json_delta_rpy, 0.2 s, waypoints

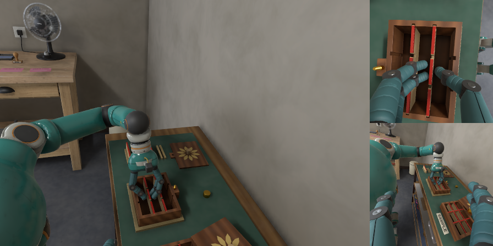R 243 -207 1122, 36 88 -29, 92 -28 28, 126, tips 0 -75 146, 12 74 147, -12 74 147. L 437 85 906, 10 -34 -93, -99 -3 -10, 11, tips 0 15 145, 12 -15 147, -12 -12 146. Base. Camera 311 -433 1481, 34 80 -50, 94 -33 11

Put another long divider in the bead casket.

{"right": {"position": {"x": 0.2, "y": 0.0, "z": 0.0}}, "left": {"rotation": {"roll": 0.0, "pitch": 0.0, "yaw": -0.1}, "grip": 0.16, "thumb": {"thumb_x": 0.0, "thumb_y": 5.0, "thumb_z": 1.0}, "index": {"index_x": 0.0, "index_y": -0.6, "index_z": 0.0}, "middle": {"middle_x": 0.0, "middle_y": -10.0, "middle_z": 2.0}}, "base": {"forward": -0.1, "left": 0.0, "turn_left": 0.0}}
